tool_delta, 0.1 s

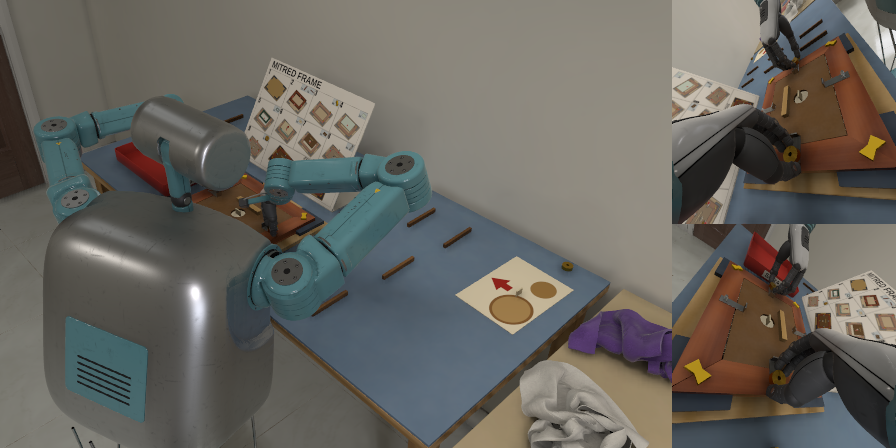R -150 920 1277, 0 100 -1, -22 1 98, 24, tips 16 27 125, 24 66 125, 6 67 125. L -328 920 1469, -2 100 0, -96 -2 29, 26, tips 15 -26 125, 23 -66 125, 7 -67 125. Base. Camera 973, 0 58 81, 100 0 0

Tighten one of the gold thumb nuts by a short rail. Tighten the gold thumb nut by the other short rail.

R499501499500500454501t500500500i499499500 L500500500501500455501t500501500i500499500m500501500 B500500500
